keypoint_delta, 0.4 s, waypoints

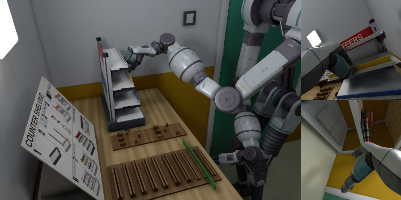R 431 1070 1107, -1 73 68, -100 -3 2, 119, tips 21 -14 152, 30 130 154, 6 130 154. L -135 425 1129, -57 80 -21, 68 60 43, 4, tips 21 -40 153, 24 -76 155, 9 -53 87. Base. Camera 1534, -1 48 88, 100 3 0

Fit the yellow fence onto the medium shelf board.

R500500500t500500500i500500500m500500500 L503499501496498498503504502t500499500i500500500m500500505 B500500500
